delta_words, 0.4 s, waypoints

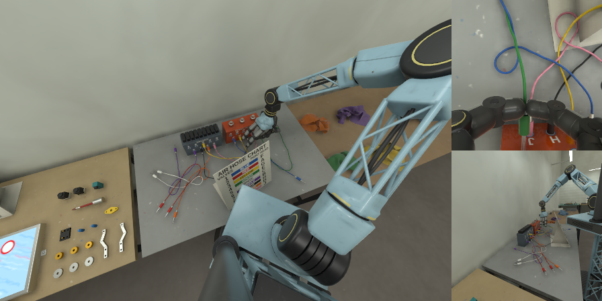R 215 778 492, -8 97 -23, -93 -16 -33, 0, tips 0 -14 158, 30 105 171, 0 8 160, -30 105 171. Camera 867, 0 89 46, 100 0 0

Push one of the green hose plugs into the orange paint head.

R away 2 tipnear 2t500504498i500491505m500494497r500491505
